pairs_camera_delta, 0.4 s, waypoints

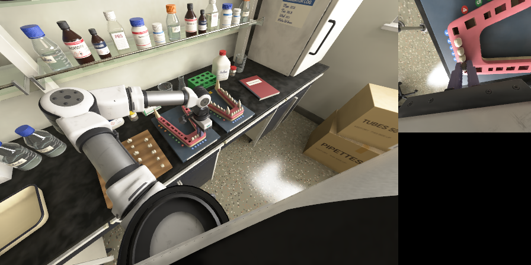R 6 2 679, 0 61 79, -61 -63 49, 12. Base. Camera 612, 0 -61 -79

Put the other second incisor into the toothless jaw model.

position x=+0 y=+4 z=+5 rotation rx=+0.1 ry=+0.0 rz=+0.0 grip=+18 | base forward=+0 left=+0 turn_left=+0.0
